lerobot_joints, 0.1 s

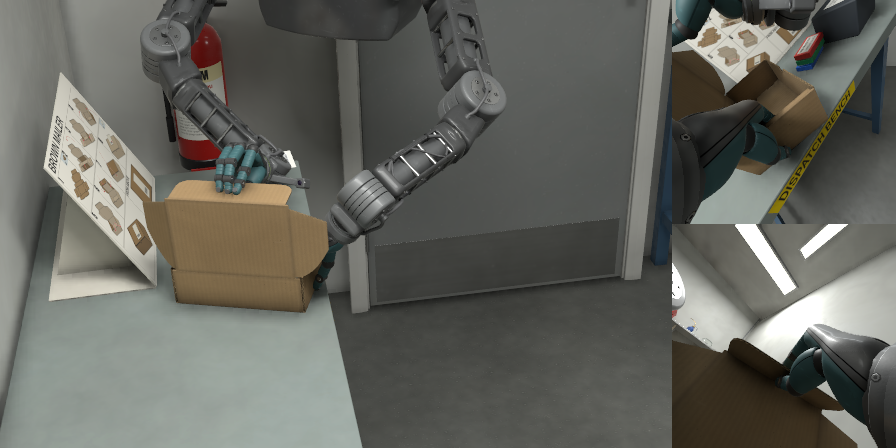R joints 71 -2 -107 63 -51 -74 127, 681 147 1040, 96 23 -16, 15 4 99, 0, tips 14 37 124, 17 52 126, 4 52 124, -13 51 122. L joints 50 33 -44 59 88 -78 -75, 616 247 839, 0 -1 -100, -11 99 -1, 5, tips 16 -47 123, 22 -68 125, 4 -66 122, -12 -63 121. Torso joints 350. Base. Camera 2001 1034 1897, -76 -41 -51, -44 90 -5
{"right_j1.pos": 71.2, "right_j2.pos": -1.6, "right_j3.pos": -107.5, "right_j4.pos": 63.4, "right_j5.pos": -50.5, "right_j6.pos": -74.3, "right_j7.pos": 127.0, "right_grip.pos": 0, "right_thumb_x.pos": 14.2, "right_thumb_y.pos": 37.4, "right_thumb_z.pos": 123.8, "right_index_x.pos": 17.2, "right_index_y.pos": 51.5, "right_index_z.pos": 125.7, "right_middle_x.pos": 3.6, "right_middle_y.pos": 52.2, "right_middle_z.pos": 124.2, "right_ring_x.pos": -12.5, "right_ring_y.pos": 51.5, "right_ring_z.pos": 122.2, "left_j1.pos": 49.9, "left_j2.pos": 33.0, "left_j3.pos": -44.0, "left_j4.pos": 58.9, "left_j5.pos": 87.7, "left_j6.pos": -78.2, "left_j7.pos": -75.4, "left_grip.pos": 5, "left_thumb_x.pos": 15.9, "left_thumb_y.pos": -47.2, "left_thumb_z.pos": 122.9, "left_index_x.pos": 21.9, "left_index_y.pos": -67.8, "left_index_z.pos": 124.8, "left_middle_x.pos": 4.2, "left_middle_y.pos": -65.8, "left_middle_z.pos": 122.1, "left_ring_x.pos": -12.4, "left_ring_y.pos": -63.3, "left_ring_z.pos": 120.6, "t1.pos": 350.0, "forward.pos": 0.0, "left.pos": 0.0, "turn_left.pos": 0.0}

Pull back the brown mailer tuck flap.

{"right_j1.pos": 70.1, "right_j2.pos": -0.6, "right_j3.pos": -105.6, "right_j4.pos": 65.2, "right_j5.pos": -51.5, "right_j6.pos": -74.1, "right_j7.pos": 125.0, "right_grip.pos": 3, "right_thumb_x.pos": 14.2, "right_thumb_y.pos": 34.4, "right_thumb_z.pos": 123.8, "right_index_x.pos": 16.2, "right_index_y.pos": 55.5, "right_index_z.pos": 125.7, "right_middle_x.pos": 3.6, "right_middle_y.pos": 56.2, "right_middle_z.pos": 124.2, "right_ring_x.pos": -12.5, "right_ring_y.pos": 55.5, "right_ring_z.pos": 122.2, "left_j1.pos": 49.9, "left_j2.pos": 33.0, "left_j3.pos": -44.1, "left_j4.pos": 59.0, "left_j5.pos": 87.6, "left_j6.pos": -78.3, "left_j7.pos": -75.3, "left_grip.pos": 11, "left_thumb_x.pos": 15.9, "left_thumb_y.pos": -43.2, "left_thumb_z.pos": 122.9, "left_index_x.pos": 21.9, "left_index_y.pos": -71.8, "left_index_z.pos": 124.8, "left_middle_x.pos": 4.2, "left_middle_y.pos": -69.8, "left_middle_z.pos": 122.1, "left_ring_x.pos": -12.4, "left_ring_y.pos": -67.3, "left_ring_z.pos": 120.6, "t1.pos": 350.0, "forward.pos": 0.0, "left.pos": 0.1, "turn_left.pos": 0.0}
